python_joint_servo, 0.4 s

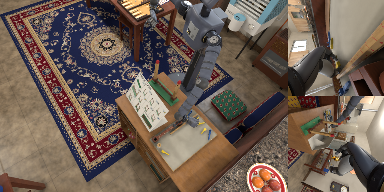R joints 103 88 -91 136 113 -37 -83, 437 -200 430, 79 21 -57, -26 97 0, 30, tips 15 16 124, 15 78 125, 6 43 74, -10 40 66, -21 39 60. L joints 60 45 -120 32 88 -92 86, 327 601 21, -71 -24 -67, 32 -95 0, 14, tips 15 -26 124, 15 -67 125, 6 -43 74, -10 -40 66, -21 -39 60. Torso joints 775. Base. Camera 1030 949 1499, -23 -44 -87, -91 41 4
right.servo_j([1.794, 1.542, -1.581, 2.369, 1.977, -0.640, -1.451])
right.gripper.move(0.030)
right.move_thumb(0.015, 0.016, 0.124)
right.move_index(0.015, 0.078, 0.125)
right.move_middle(0.006, 0.043, 0.074)
right.move_ring(-0.010, 0.040, 0.066)
right.move_little(-0.021, 0.039, 0.060)
left.servo_j([1.047, 0.779, -2.095, 0.562, 1.531, -1.605, 1.494])
left.gripper.move(0.014)
left.move_thumb(0.015, -0.026, 0.124)
left.move_index(0.015, -0.067, 0.125)
left.move_middle(0.006, -0.043, 0.074)
left.move_ring(-0.010, -0.040, 0.066)
left.move_little(-0.021, -0.039, 0.060)
torso.move(0.775)
base.move(0.000, 0.000, 0.000)

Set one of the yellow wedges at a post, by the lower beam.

right.servo_j([1.794, 1.540, -1.581, 2.368, 1.975, -0.640, -1.449])
right.gripper.move(0.031)
right.move_thumb(0.014, 0.015, 0.124)
right.move_ring(-0.010, 0.040, 0.067)
right.move_little(-0.021, 0.039, 0.059)
left.servo_j([1.035, 0.763, -2.092, 0.527, 1.534, -1.600, 1.477])
left.gripper.move(0.016)
left.move_thumb(0.015, -0.026, 0.125)
left.move_index(0.014, -0.068, 0.125)
left.move_little(-0.021, -0.039, 0.059)
